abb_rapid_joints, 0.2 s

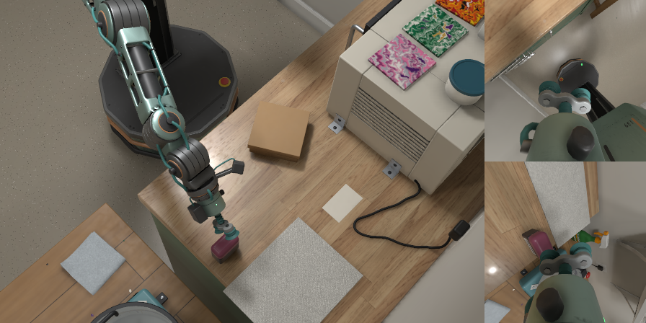R joints 113 12 -25 40 -23 -26 99, 837 -460 128, 68 -12 -72, 72 -1 69, 40. L joints 147 12 60 100 50 -52 137, 462 29 229, -1 -15 -99, -76 -64 11, 40. Torso joints 631. Camera 1142 -722 1309, -31 31 -90, 71 71 0
T_ROB_R: MoveAbsJ [113.3,11.7,-25.1,39.9,-23.1,-25.5,99.2], vmax, fine, tool0;
T_ROB_R: g_MoveTo 40.0;
T_ROB_L: MoveAbsJ [147.0,11.7,59.6,100.3,49.7,-52.2,136.7], vmax, fine, tool0;
T_ROB_L: g_MoveTo 40.0;
Set_torso [631.0];

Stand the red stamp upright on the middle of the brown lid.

T_ROB_R: MoveAbsJ [113.2,11.4,-25.4,40.1,-22.8,-24.9,99.1], vmax, fine, tool0;
